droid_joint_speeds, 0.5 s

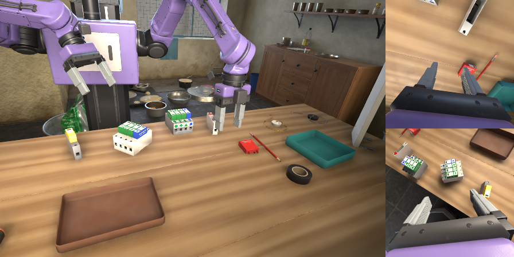R joints 118 34 82 127 70 68 30, 402 41 160, 37 44 -82, 77 -64 0, 94. L joints 145 14 -14 87 14 -60 12, 549 417 83, 8 0 -100, -24 97 -2, 58. Torso joints 624. Camera 1096 146 382, -85 25 -47, 24 97 7

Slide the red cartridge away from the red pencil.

[0.00, 0.01, 0.00, 0.01, 0.00, 0.00, 0.00, 0.00, 0.10, 0.31, -0.06, 0.09, -0.22, 0.46, -0.50, 0.38, 0.000]
